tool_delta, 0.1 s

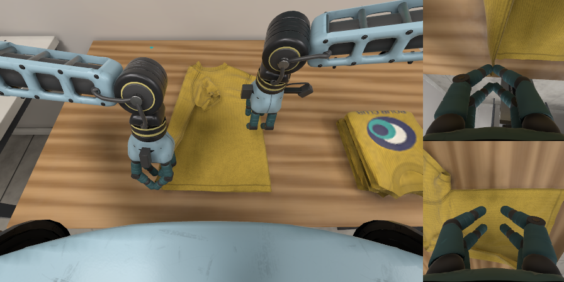R 118 404 282, 1 100 7, -1 7 -100, 23, tips 18 -19 131, 19 19 131, -19 19 131, -19 -20 131. L -125 411 124, -10 93 -35, 99 9 -5, 0, tips 18 6 133, 19 -9 133, -19 -5 132, -19 4 132. Base. Head 0 62. Camera 493, 0 88 47, 100 0 0

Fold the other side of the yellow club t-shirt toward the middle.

R498474500502500485501t500500500i500500500m500500500r500500500 L499516499505500498500t500469478i500542467m500539469r500460467 B500500500
